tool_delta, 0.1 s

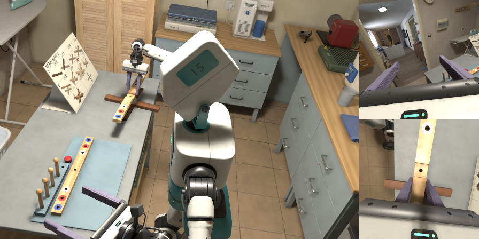R -123 1029 1535, -5 98 -18, -98 -2 18, 39. L -191 745 550, -90 7 44, 45 10 89, 128. Base. Camera 1151, 8 61 79, 99 -13 0

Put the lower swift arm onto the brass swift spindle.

R451508493497498502490 L500500499 B500500500
